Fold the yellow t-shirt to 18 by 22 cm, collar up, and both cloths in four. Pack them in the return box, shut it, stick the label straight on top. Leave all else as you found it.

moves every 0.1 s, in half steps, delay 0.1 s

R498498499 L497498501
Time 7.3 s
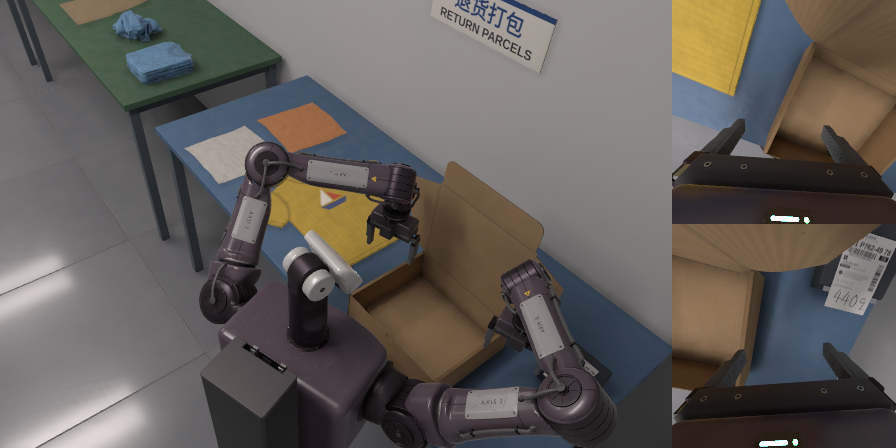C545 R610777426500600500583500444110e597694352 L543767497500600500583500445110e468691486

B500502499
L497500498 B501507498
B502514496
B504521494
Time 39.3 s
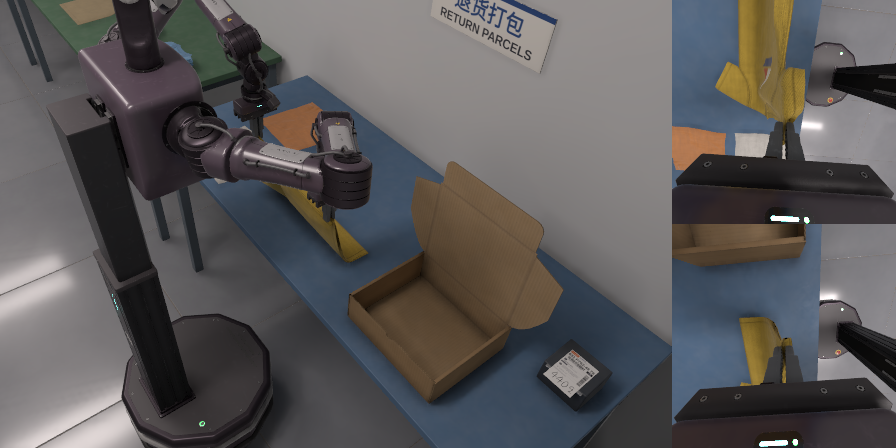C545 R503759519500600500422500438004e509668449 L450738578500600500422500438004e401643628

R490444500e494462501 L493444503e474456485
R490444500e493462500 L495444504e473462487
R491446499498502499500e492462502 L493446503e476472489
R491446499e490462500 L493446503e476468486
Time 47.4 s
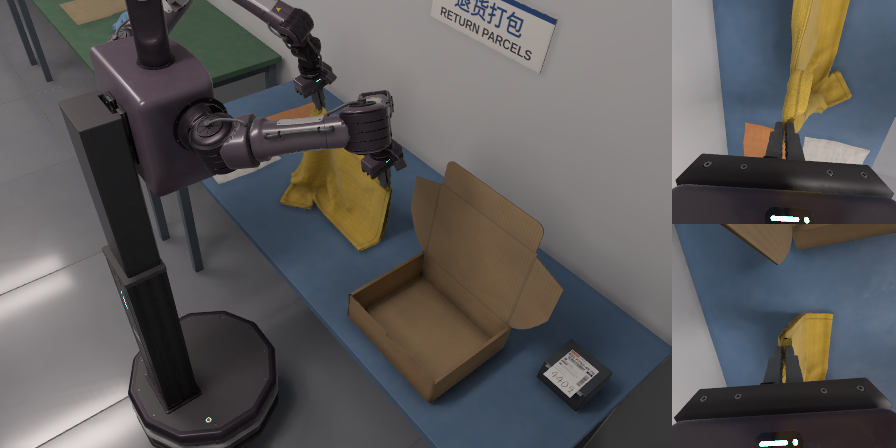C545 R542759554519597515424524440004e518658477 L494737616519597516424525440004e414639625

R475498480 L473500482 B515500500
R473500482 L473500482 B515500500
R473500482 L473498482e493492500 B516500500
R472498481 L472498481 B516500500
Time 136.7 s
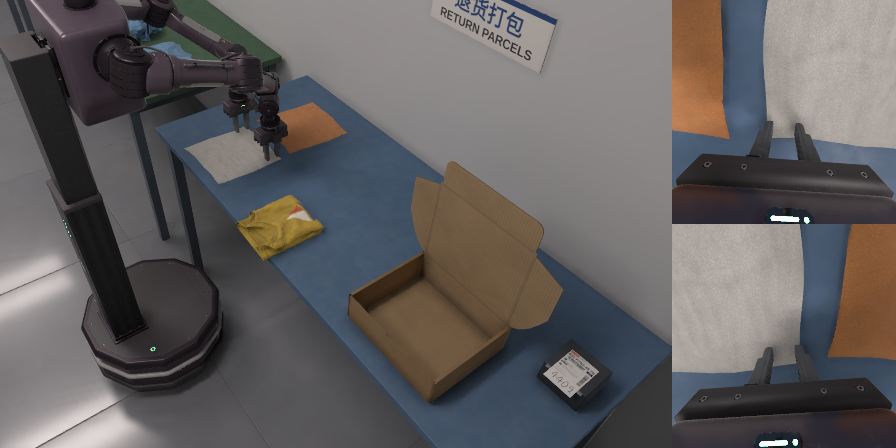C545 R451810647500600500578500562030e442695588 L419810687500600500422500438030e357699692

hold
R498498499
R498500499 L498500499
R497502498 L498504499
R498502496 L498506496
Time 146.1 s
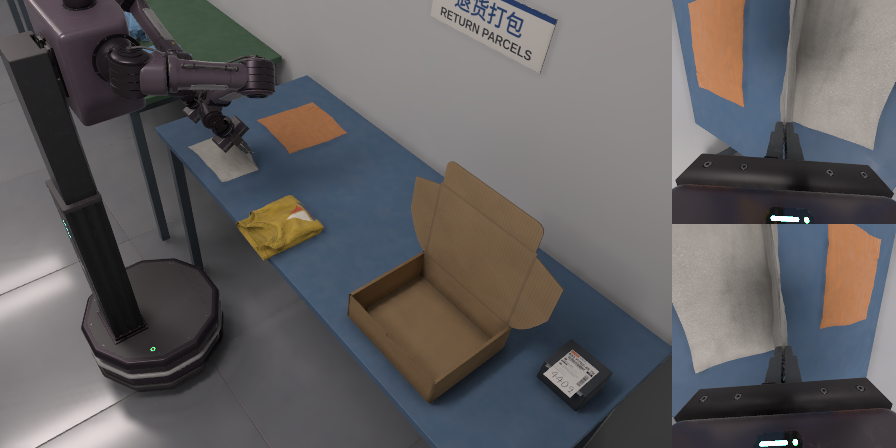C545 R432793632543584534566445552002e452688570 L399793672543584534435555448002e332694706

R477514480512500486500 L477514480511500488500
R478514483511500488500 L480514484511500488500
R485512487507500490500 L485512487507500490500
R490508491504500493500 L490508491504500493500
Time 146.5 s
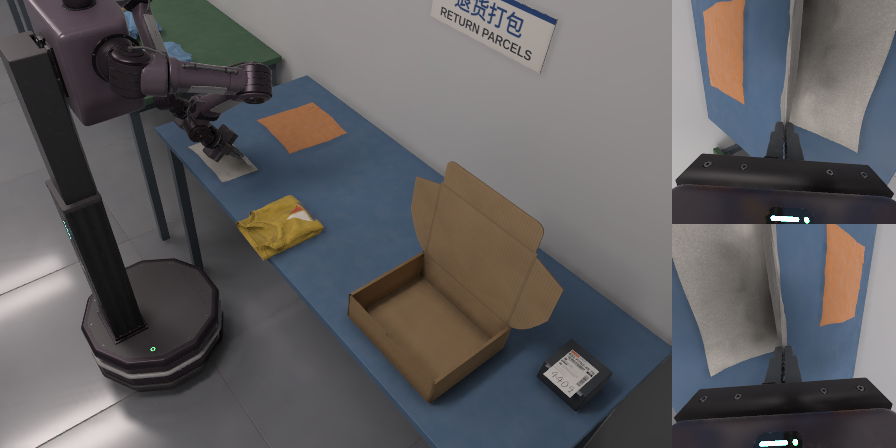C545 R426796628551576541559435547002e450693573 L394796668551576541441565453002e339692704

R494504494 L492504494
hold
hold
hold
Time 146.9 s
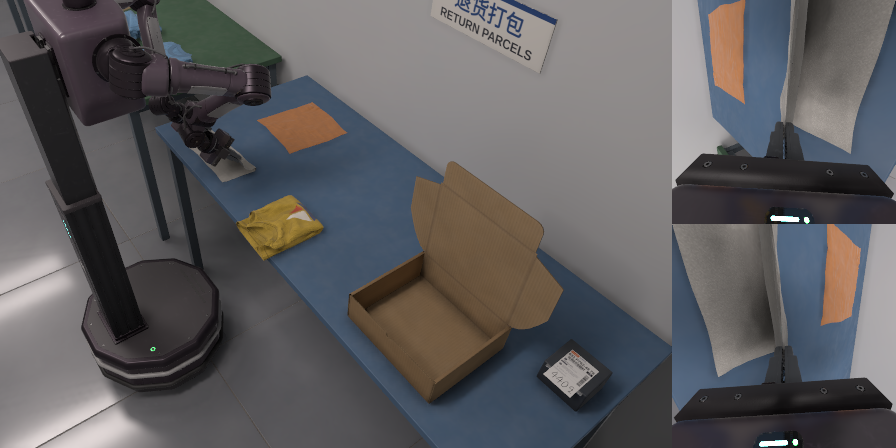C545 R425797627553573542557432546002e449695574 L393797666553573542443568454002e344692702

hold
hold
Le488506504
Le473514508
Le467518509
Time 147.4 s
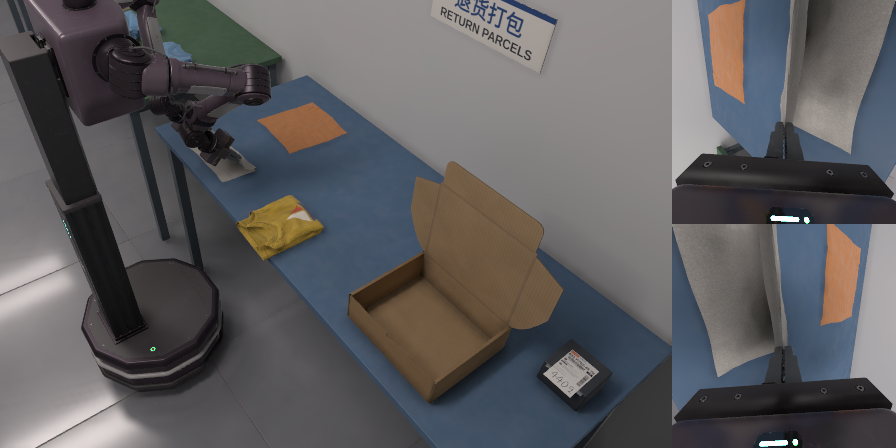C545 R425797627553573542557432546002e449695574 L393797666553573542443568454002e343692702

Le466520508
Le465524505
Le463526504
Le464526503
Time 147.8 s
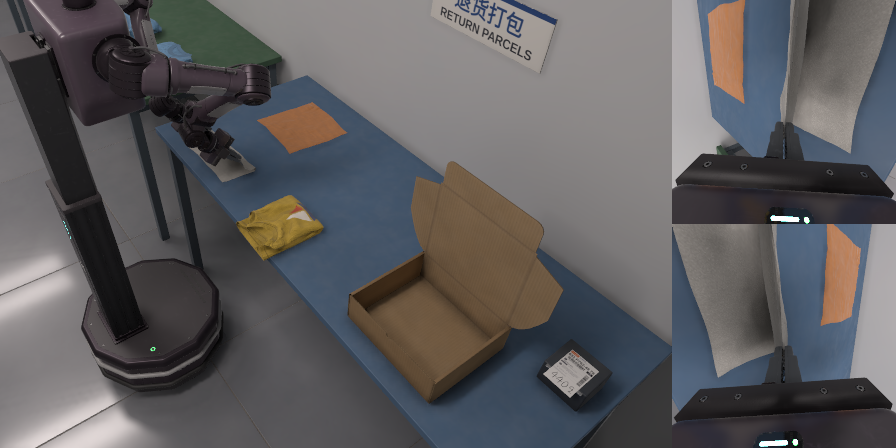C545 R425797627553573542557432546002e449695574 L393797666553573542443568454002e336696704

Le464528500
Le463530497
Le463532494
Le461532493
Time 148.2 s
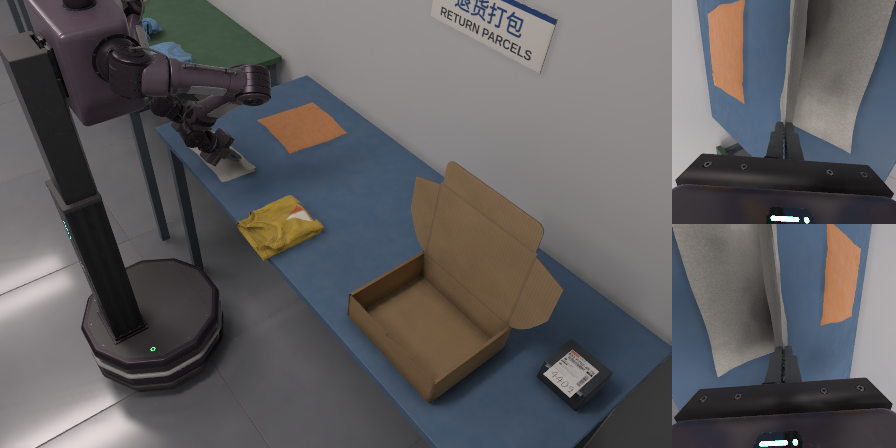C545 R425797627553573542557432546002e449695574 L393797666553574542443568454002e328702704

Le461534490
Le460534488
Le460534485
Le458536484
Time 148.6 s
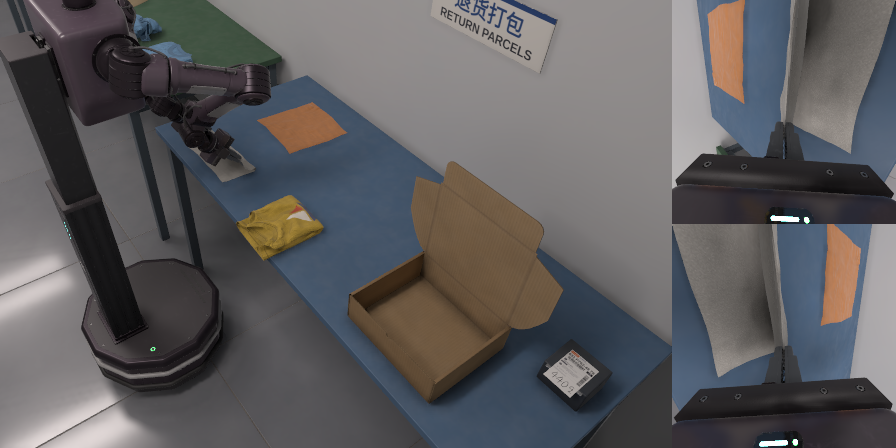C545 R425797627553573542557432546002e449695574 L393797666553574542443568454002e320709702

Le457536481
Le458534476
L500498500e459532475
Le459534472
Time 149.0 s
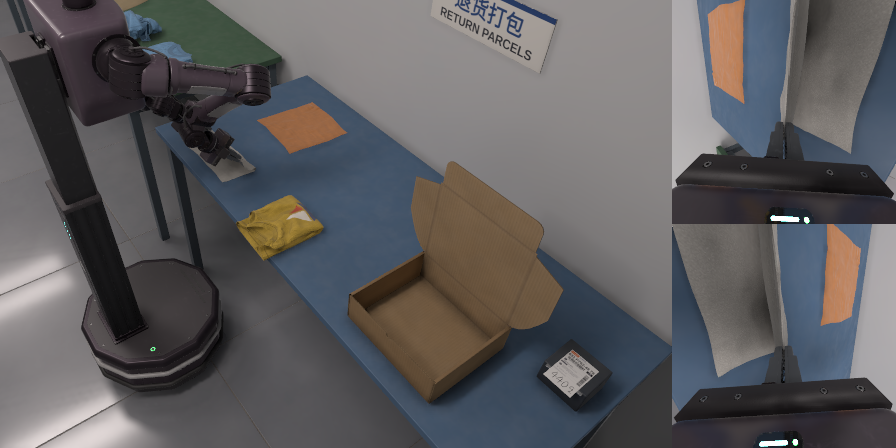C545 R425797627553573542557432546002e449695574 L393797666553574542443568454002e311717698

Le458534469
Le460532466
Le461530464
Le462528460
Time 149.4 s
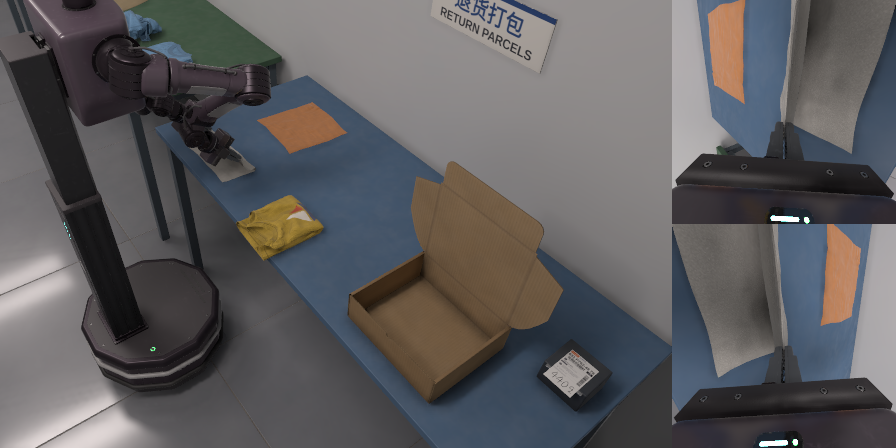C545 R425797627553573542557432546002e449695574 L393797667553574542443568454002e301724691

Le464528457
Le465528455
Le466528450
R498500496 L497500498501500498500e475520462
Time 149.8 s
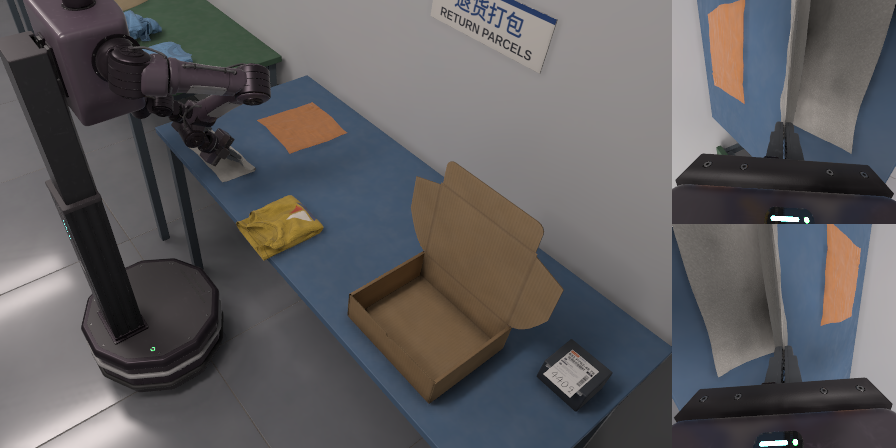C545 R425797627553573542557432546002e449695574 L393797667553574542443568454002e293730682

R496502495501500498500 L493502496504500498500e491510482
R493504493503500495500 L492504494505500496500
R490508491504500493500 L490508493503500495500
R486512488504500493500 L488510489504500493500
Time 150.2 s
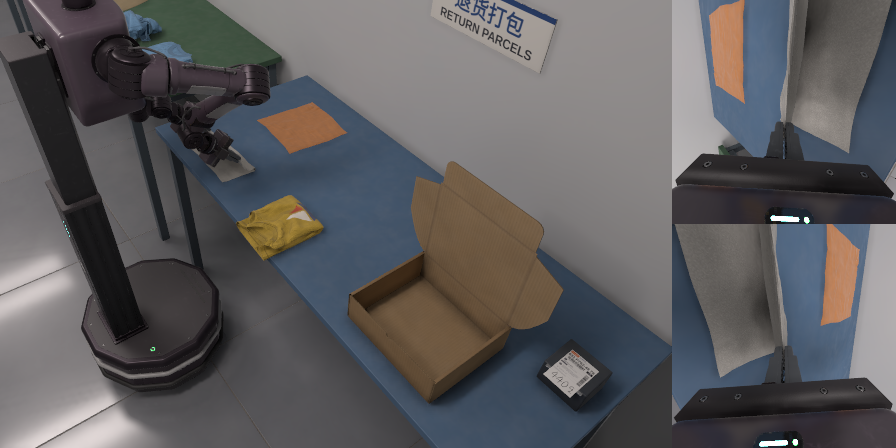C545 R424798626554572543556431545002e448696575 L392798666554572543444569455002e289733676

R485512487506500492500 L485510487507500493500
R485514487506500492500 L483514486507500493500
R485516487507500493500 L485516487507500493500
R487516487507500493500 L486516488506500492500
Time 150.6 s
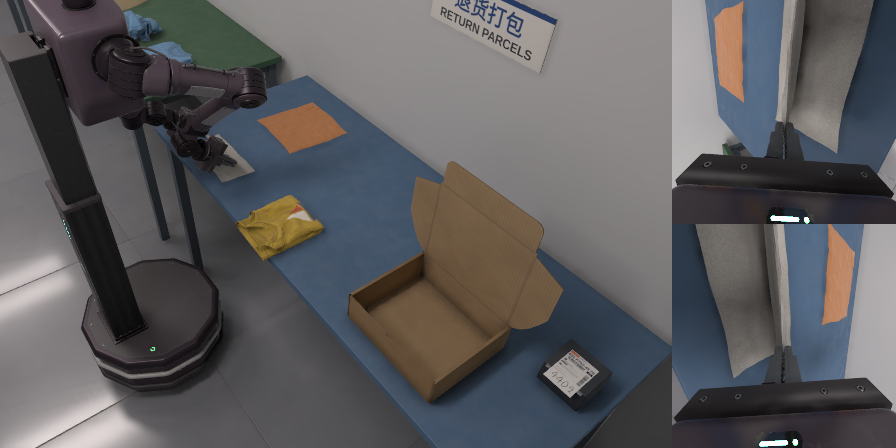C545 R421801624558567546552426542002e445700579 L389801664558567546447574458002e288734674

R488516489504500493500 L488516489504500493500
R490516491503502495500 L488516489505500496500
R490516491503500495500 L490514491505500496500
R493512493503500495500 L491510492
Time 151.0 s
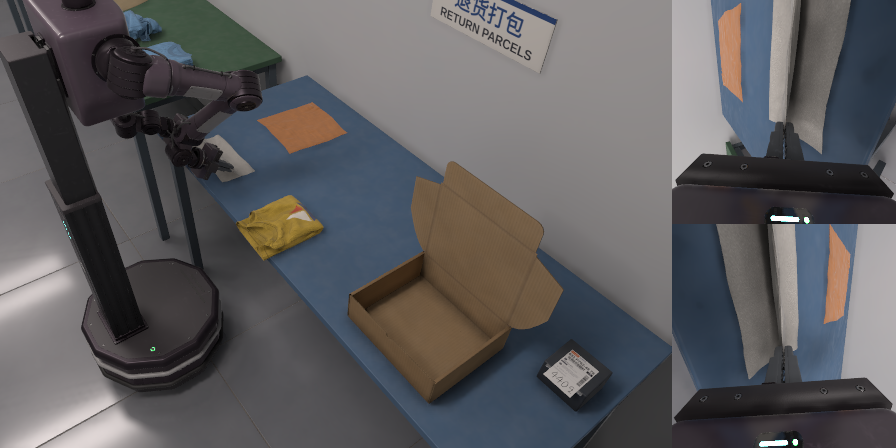C545 R418805622561563548549422539002e441705582 L386805661561563548451578461002e288736671

R494508494 L493508493502498497500
R496504495 L496504495
L497502498500500500500
hold
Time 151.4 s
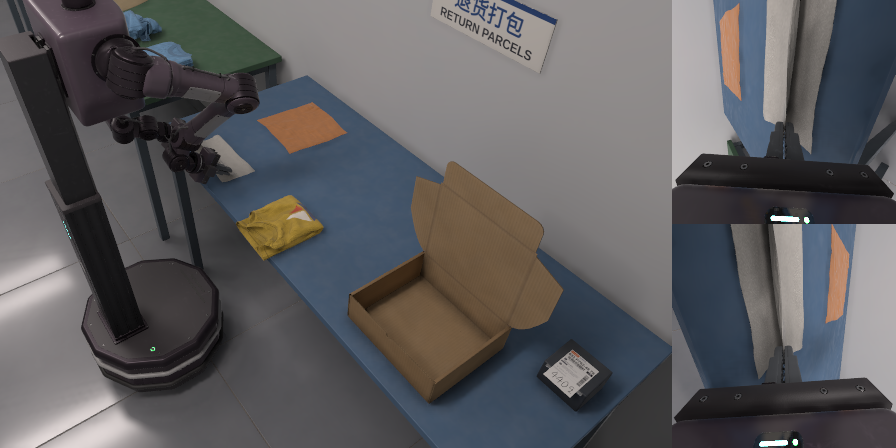C545 R417807621563560549547420538002e439707583 L385807660563560550453580462002e288737669

hold
hold
R499500497501500498518 L500498500500500500517
hold
hold
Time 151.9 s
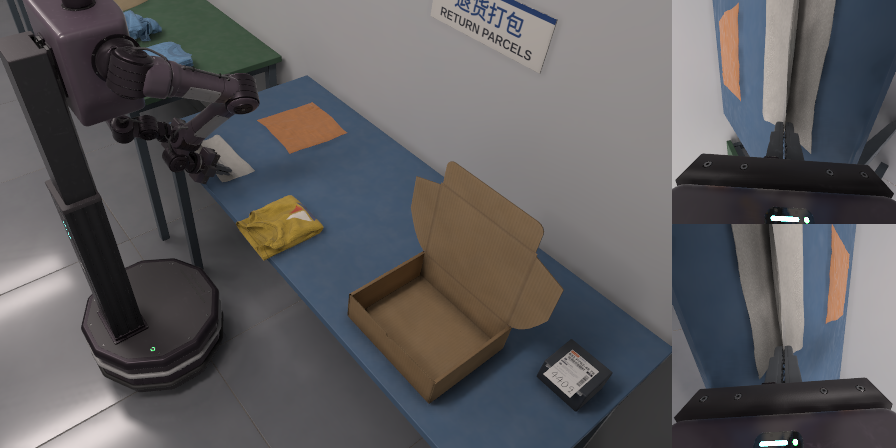C545 R417807621563560549547420538002e439707583 L385807660563560549453580462002e288737669

hold
hold
hold
hold
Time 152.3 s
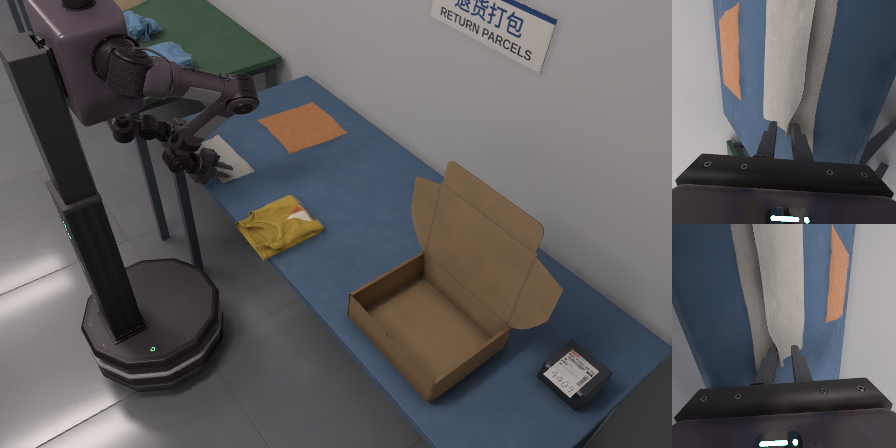C545 R417807621563560549547420538020e439708583 L385807661562560549453580462019e288737669

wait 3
R499498497 L498498496
R491494492 L490496491
R482490483499500502500 L481492485
R477484477 L476482479
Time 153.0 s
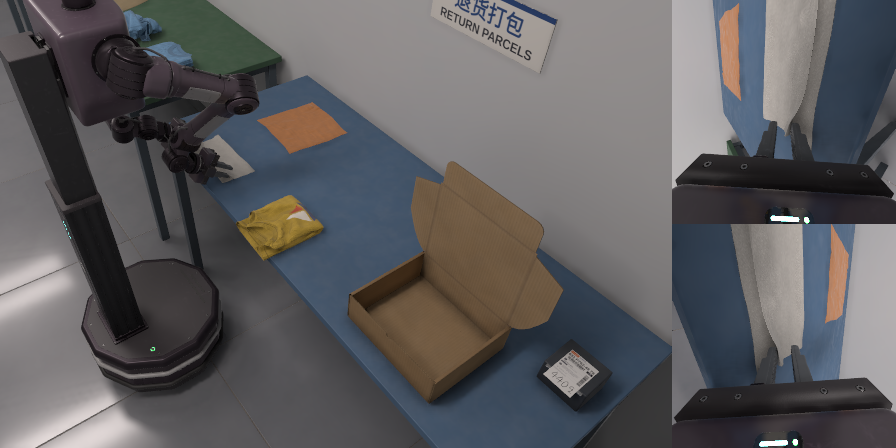C545 R417807620563560549547420538020e439708583 L384807660562561549453580462019e287737669

R475478476499500502500 L474474478498500503500
R486466481494500508500 L480466491493500510500
R499456487489500517500 L487456505489500517500
R504450493485500522500 L494450515485500519500
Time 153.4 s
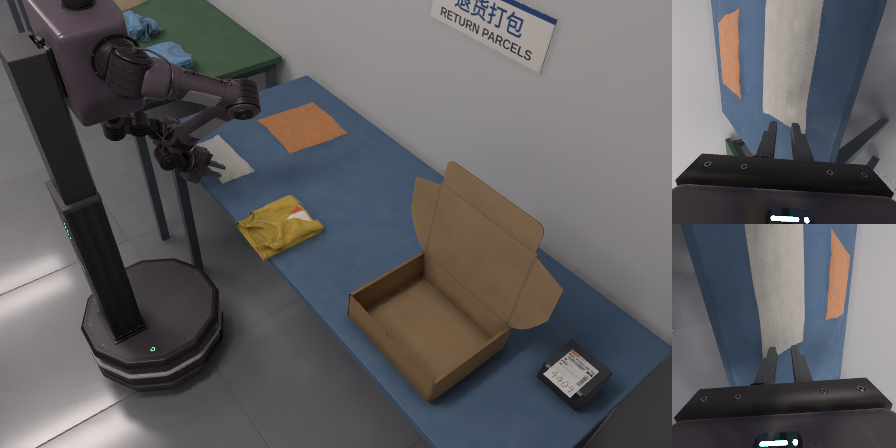C545 R412801616561564548550423540020e442708577 L379801656560564548450577460019e284735670

R505450496484500520500 L495448521484500520500e493466546
R506454502484500520500 L498452521484500520500
R507460507487500520500e494538377 L502460518485500519500
R512468511490500515500e475552406 L506470516487500515500e479476513
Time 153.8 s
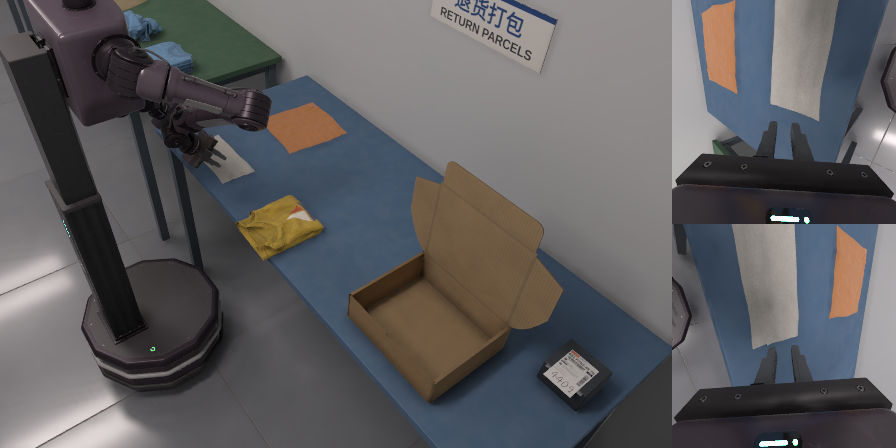C545 R413791615549578539561438548020e450705554 L378791661549578539439563452019e281728679

R517474514491500510500e465554438 L510476517489500512500e467494480
R518476517492500509500e459556465 L513478516491500510500e462516445
R520478516492500512500e458552486 L515478517491502510500
R525480517492500512500e483522518 L517480521492502512500
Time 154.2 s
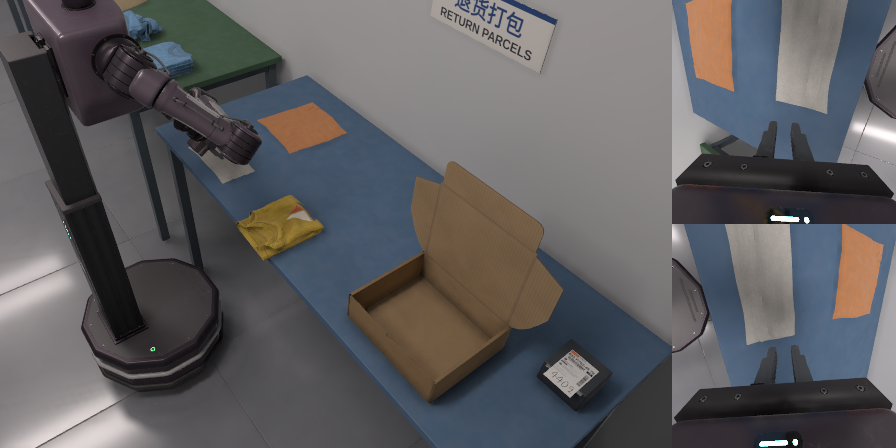C545 R417785618540586532567448553020e443718538 L381785665540586532433551446019e275726676

R528482519491500510500e527468552 L517482528493500514500
R532482524489502512500e551430564 L521484533491498513500
R535482526488502514500e546428550 L527486535489498512500
R534484525489500512500e530444535 L528486531491500513500
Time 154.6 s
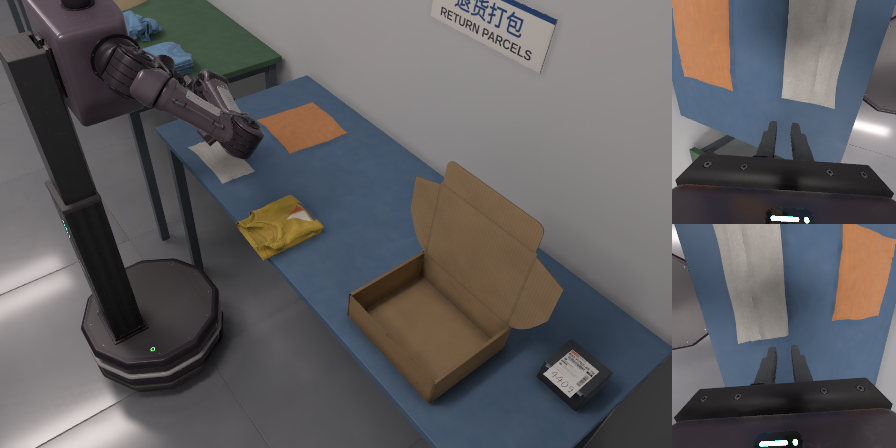C545 R423781622532591526572459557020e446713546 L385781671531592525428540443019e278740646

R525490520492500509500e519464522 L523488523493500510500
R514494512496500507500e509480511 L515492513495500504500
R504494505
L498496499500500500500
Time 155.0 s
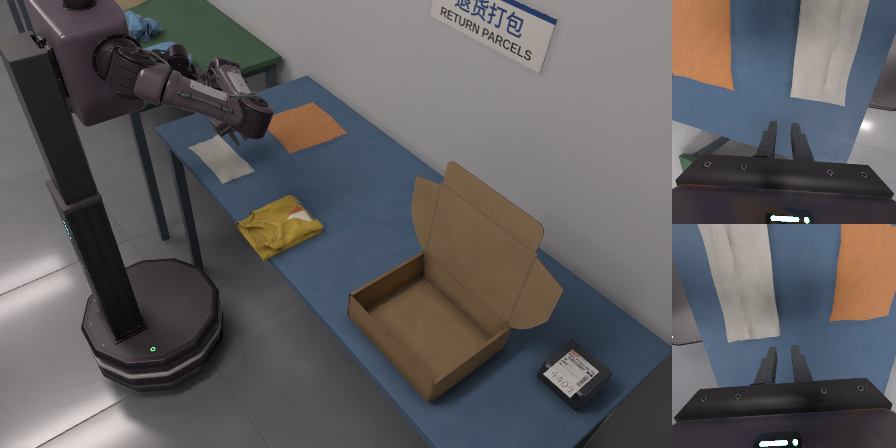C545 R429779627524595520575469559020e451704552 L390779676524595519425531441019e293747635

hold
R498500499
hold
hold
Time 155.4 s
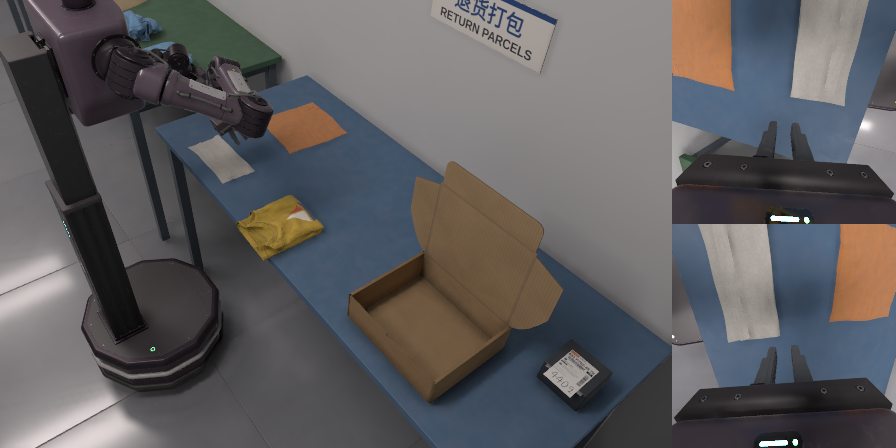C545 R429779627524595520575469559020e451704552 L390779676524595519425531441019e294747635

L500500500
hold
hold
R494506498499500502540 L498506492499500502540
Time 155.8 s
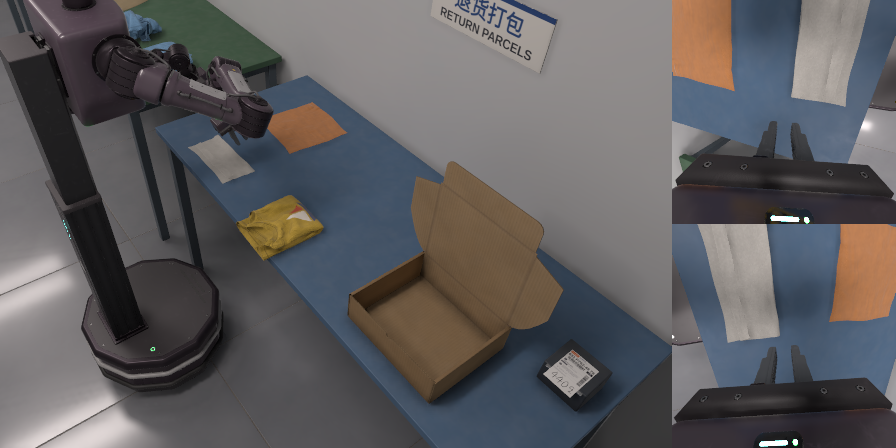C545 R429779627524595520575469559020e451704552 L390779676524595519425531441019e294747635

R488514497498500503500e500494510 L498514482498500503500
R480524494494500506500e503490517 L497522472496500507500
R477530492493500507500e504488519 L496532466494500508500
R472540491492500512500e503484524 L496542463493500510500
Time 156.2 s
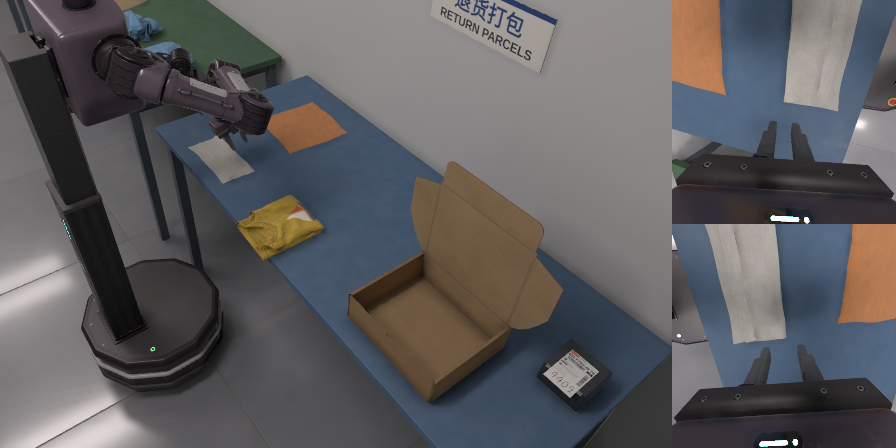C545 R426783626521596517576473560045e451703554 L390783672521596517424527440027e294747637

R471546490491500513500e502486526 L494546459491500510500
R471550490489500512500e494506523 L494550459489500512500
R472552488491500510500e490520515 L491552463489500512500
R472554488491500513500 L490552469489500512500
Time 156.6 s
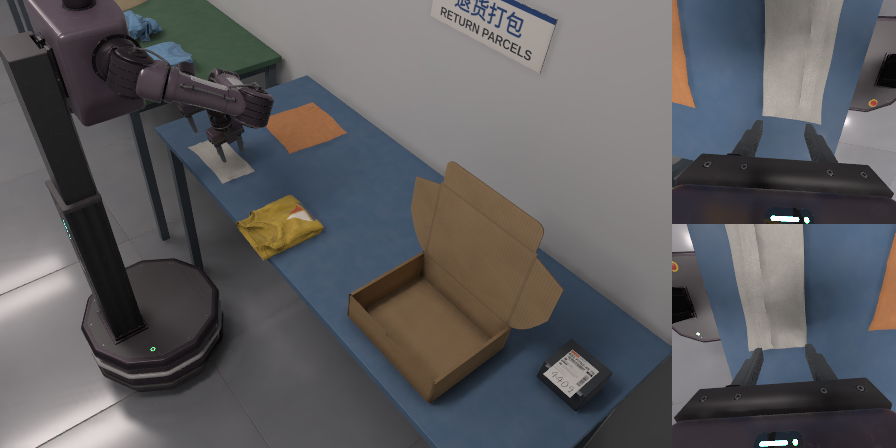C545 R420794624512599509578485561060e451702559 L389794663512599510422515439059e295747637

R475552490491500513500 L487554472489500512500
R478548490491498510500 L490550476491500510500
R481542492492500509500 L490544483493500510500
R487532494496500507500 L491534489496500507500
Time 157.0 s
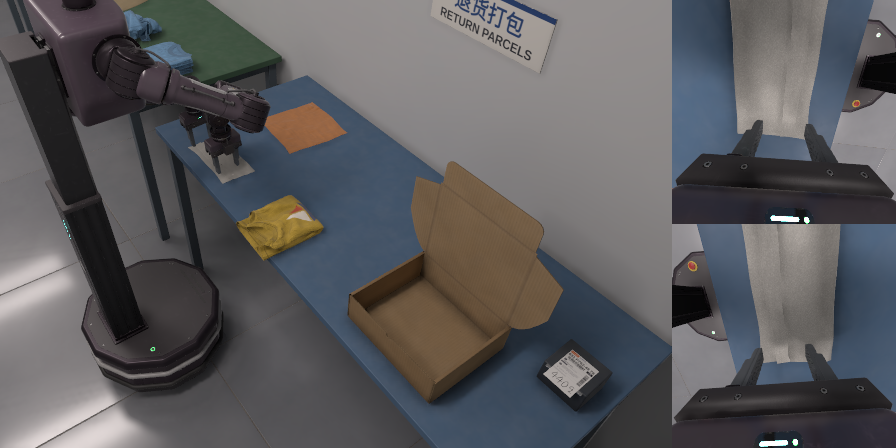C545 R415806622503600502578496562060e448708561 L387806658503600503422504438059e298748633

R491522496497500505500 L493522493495500504500
R495510497 L494510494
L498502496500500500500
hold
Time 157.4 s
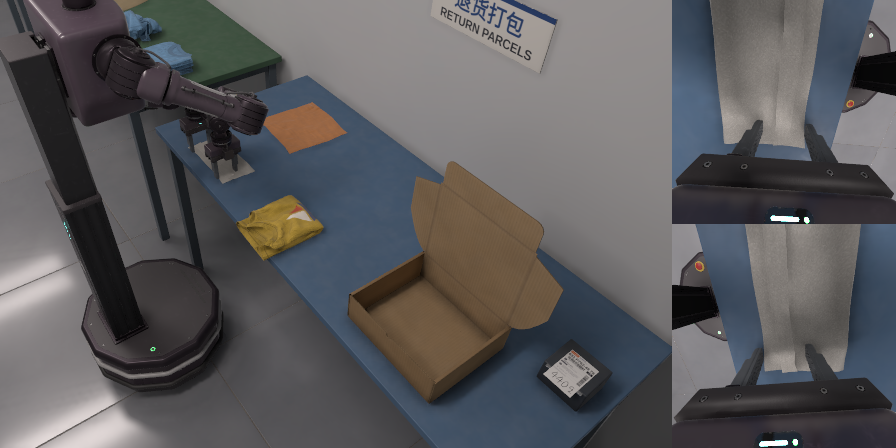C545 R414810622500600500578500562060e446710563 L386810657500600500422500438059e299748632

hold
R497500501 L496500499
R496500499 L494500498
R493502496 L492500494
R492502494 L490502493
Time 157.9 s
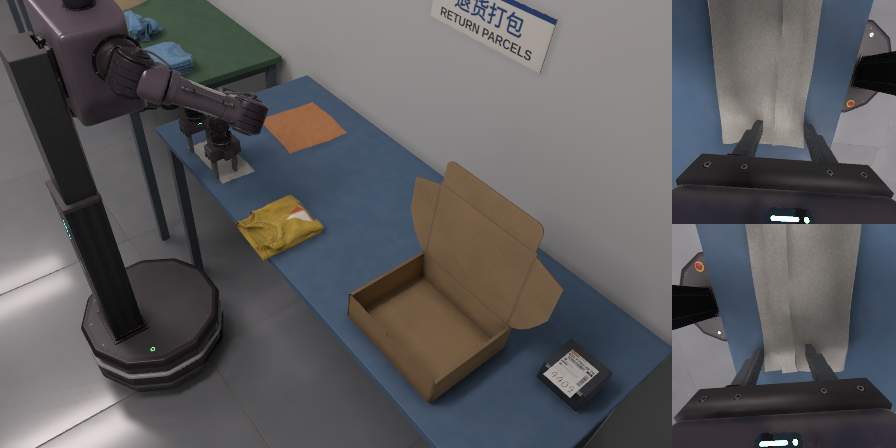C545 R414810622500600500578500562060e446710563 L386810656500600500422500438059e298748632

R490500493 L488502492
R490500493 L488500489
R490500491 L488498489
R488498489 L485498490
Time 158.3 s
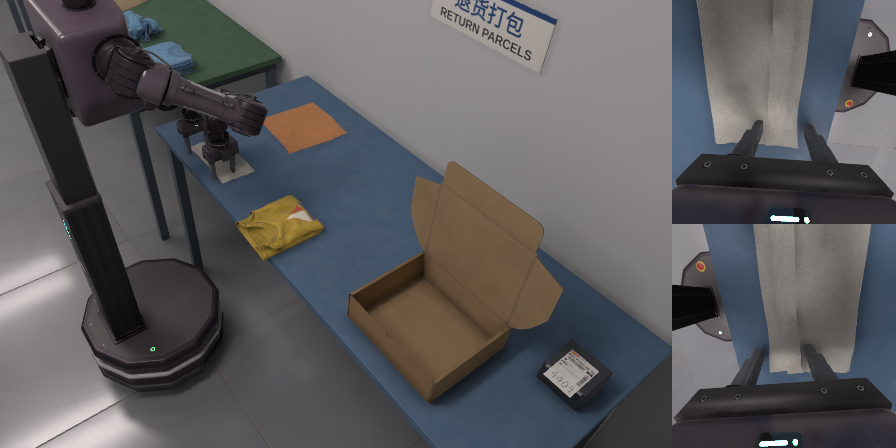C545 R412811620500600500578500562060e446711562 L383811655500600500422500438059e296748632

R488498489 L485498490
R487496491 L490496491
R488494492 L491492492
R491490492 L490490493
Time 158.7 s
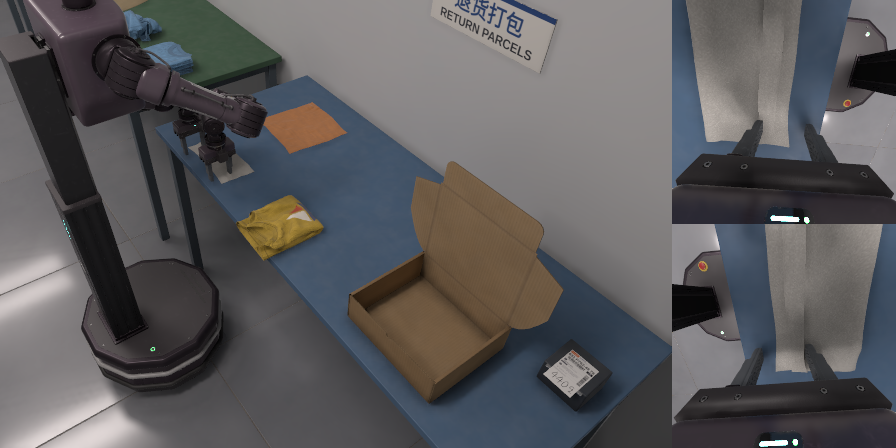C545 R409810619500600500578500562060e446712561 L381810653500600500422500438059e293747631

R491488492 L488488492
R490488493 L490488491
R487492491 L490494491
R488496489 L487496491
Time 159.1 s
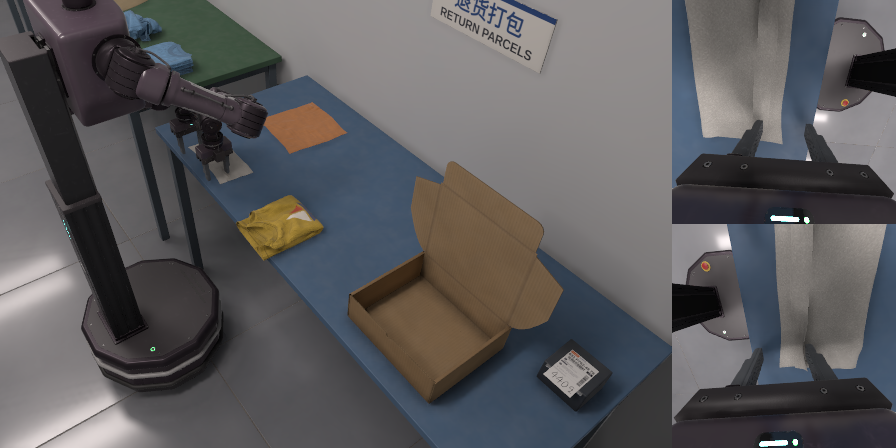C545 R407808617500600500578500562060e446711560 L379808651500600500422500438059e291746631

R488500489 L487498491
R487502491 L488502489
R487504491 L490504491
R490504493 L490504493
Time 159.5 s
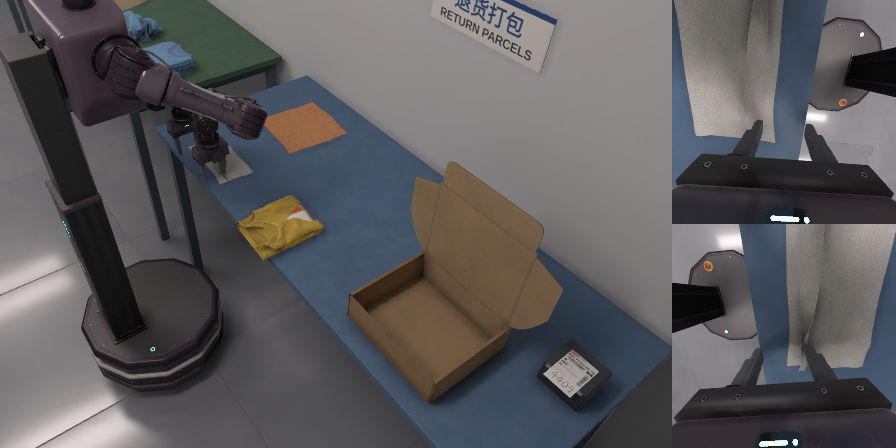C545 R405808615500600500578500562060e446712560 L376808649500600500422500438059e288745631

R494504494 L493504496
R496504495 L495504497
hold
hold
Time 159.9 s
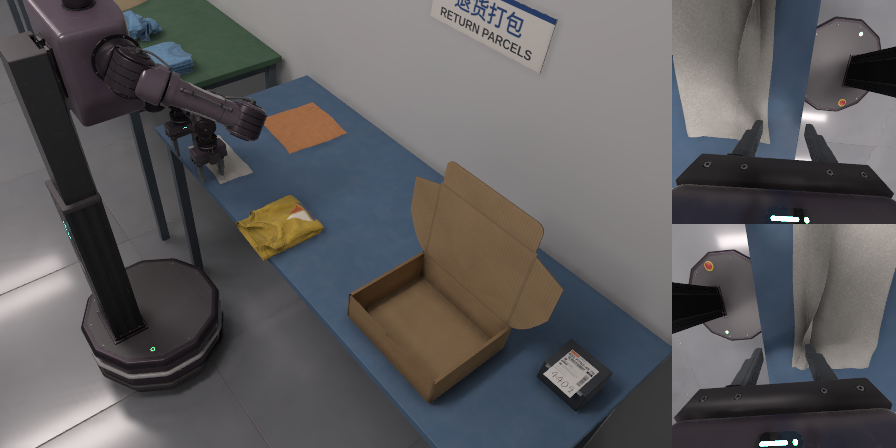C545 R404809614500600500578500562060e446712559 L375809648500600500422500438059e286745631

hold
R499502497502500501500 L503496499
R498504496 L507490497
R498504496502500504500e503494495 L509484497498500499500
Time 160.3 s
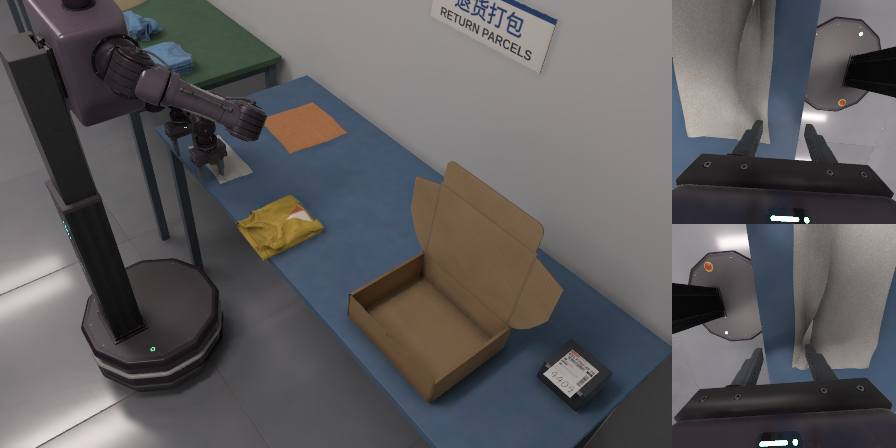C545 R403809614500600501578499562060e446712559 L375809648500600500422500438059e287745631

R501504496502500504500 L511482498
R501500496504500505500 L517482497497500498500
R498500496504500505500 L518482495497500498500
R499500497505500503500 L518484495497500498500
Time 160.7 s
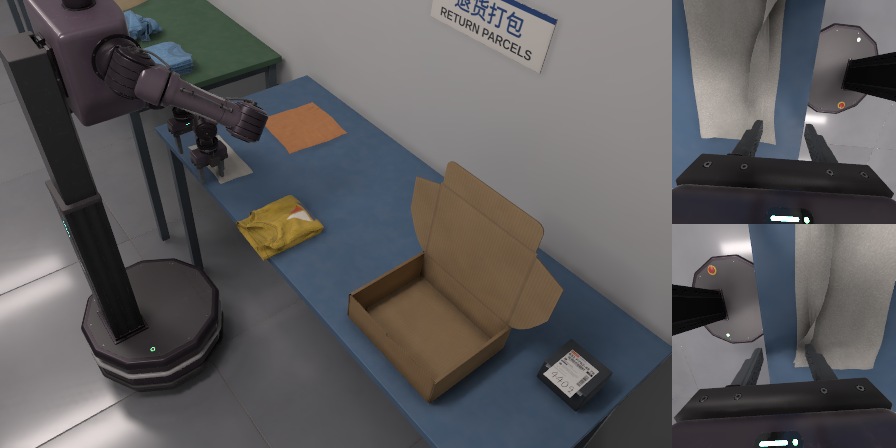C545 R403810613497600503578500562060e447711556 L379805648501600498422500438059e289745629

R498502496505500503500 L519488496497500498500
R498502496505500503500 L522492496497500498500
R499502497505500503500 L524496497498500496500
L525500495498500496500
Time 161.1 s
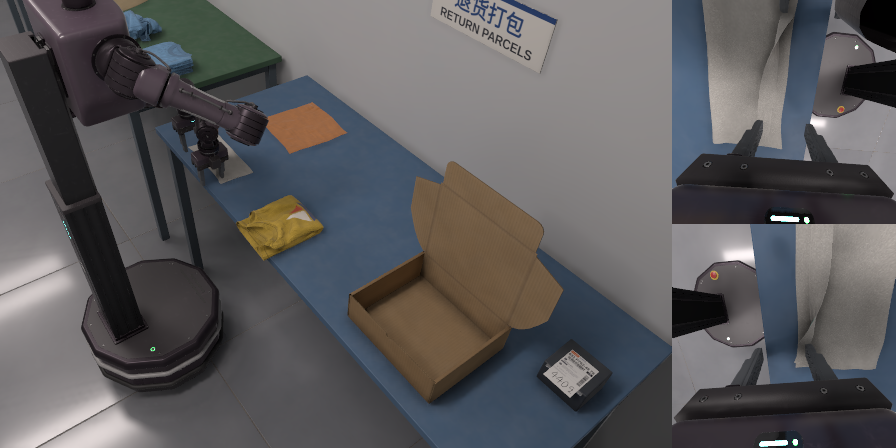C545 R404810613494600507578500562060e447711552 L384803647503600496422500438059e294746627

R499502497503500502500 L528502495497500498500
R499502497503500502500 L529504493495500497500
R499502497503500502500 L528506495
L525506495498500496500
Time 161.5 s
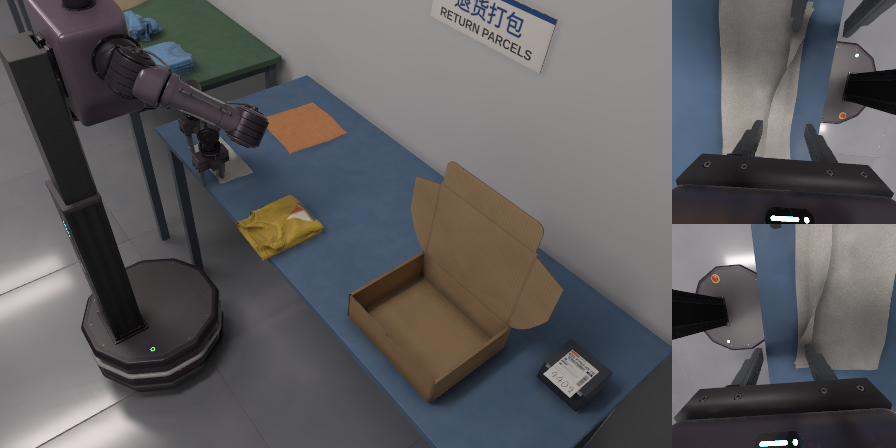C545 R404811612493599509578500562060e448711549 L390804646505600493422500438059e299747626

R497502498501500503500 L519508493496500495500
R497502498501500503500 L513512492
R498502499502500501500 L507516493497500498500
L502522494
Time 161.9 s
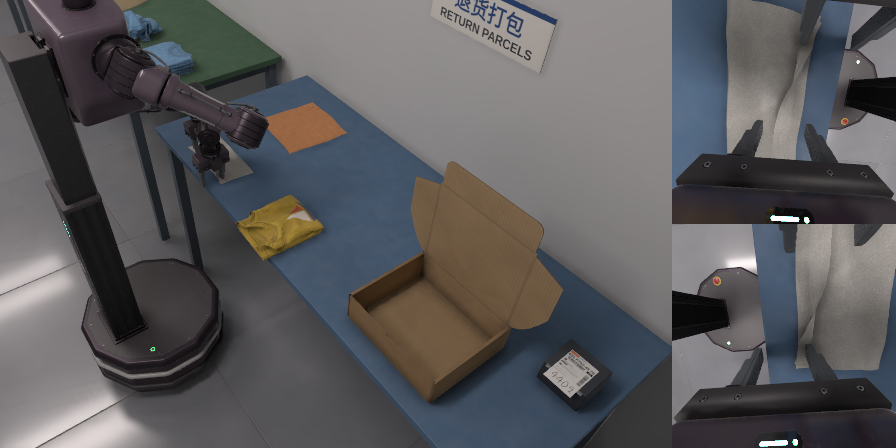C545 R404811612491599511578500562060e448710548 L395806644507599491422500438059e303748625

L497526493498500499500
L493516493
L488504489
L483500486
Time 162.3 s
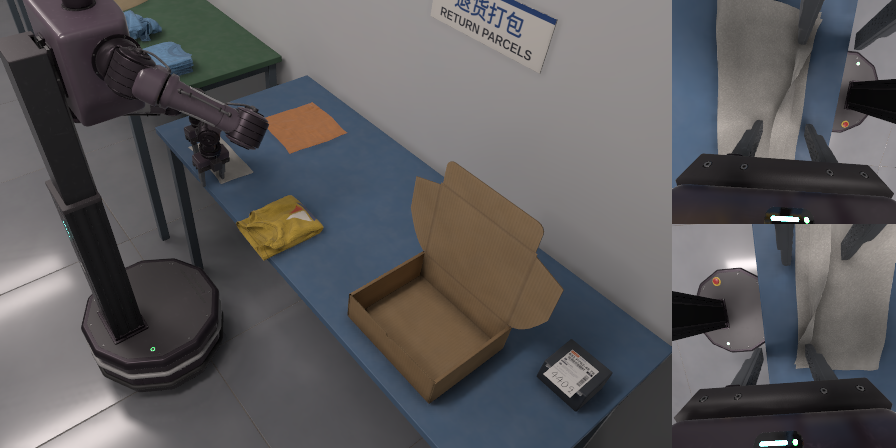C545 R404811612491599511578500562060e448710547 L394810643508599489422500438059e303748624

L475498483
L473496482
L477492484
L478492490
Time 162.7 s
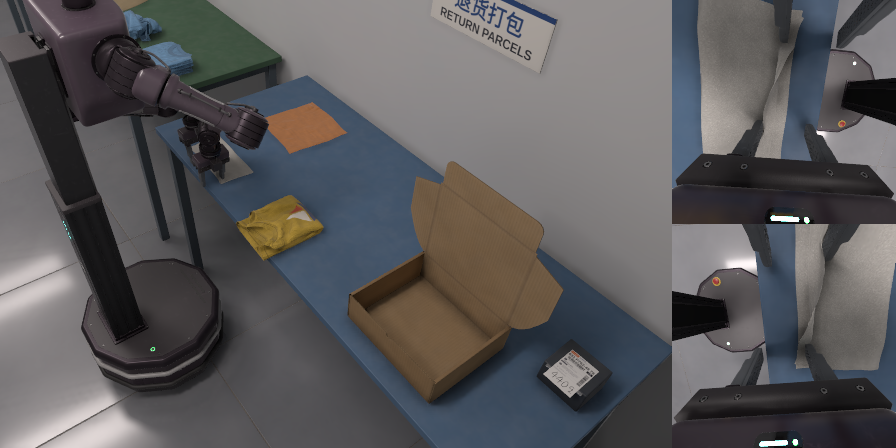C545 R404811612491599511578500562060e448710547 L389810639508599489422500438059e298747623

L478496497
L477500506
L477502513
L479502517
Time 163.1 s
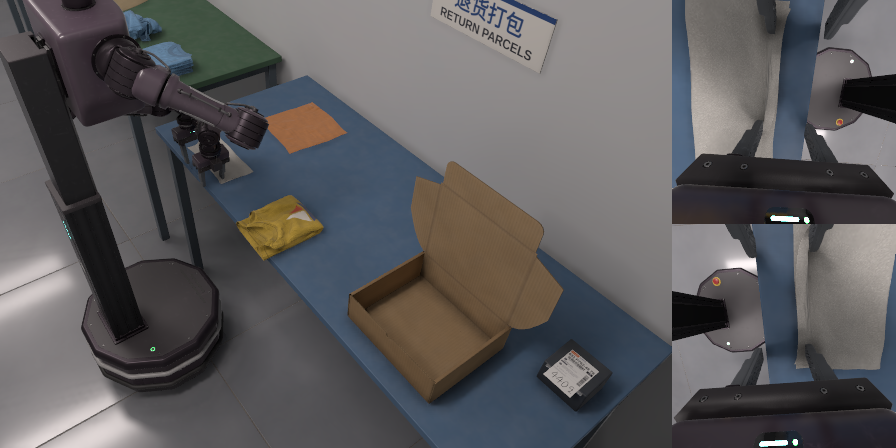C545 R404811612491599511578500562060e448710547 L385809639508599489422500438059e294746622

L482500519
L482500519
L481500521
L481500521
